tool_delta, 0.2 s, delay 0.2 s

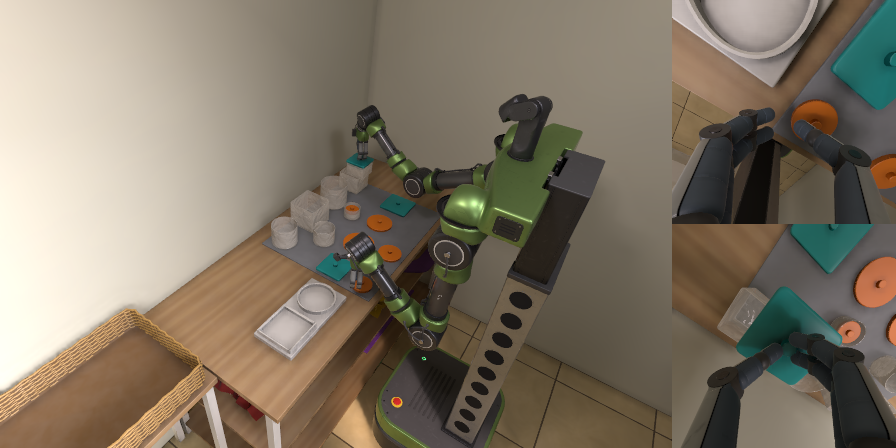R 159 987 1734, 1 100 0, 18 0 -98, 7, tips 0 -10 145, 12 14 146, -12 14 146. L 126 1123 1082, 0 100 0, 8 0 100, 21, tips 0 19 145, 12 -18 147, -12 -18 146. Base. Camera 2009, 3 63 78, 100 -5 0

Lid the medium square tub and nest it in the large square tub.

R482443517500499500493t500512495i500490496m500492497 L500500500500500500499t500499500i500500500m500500500
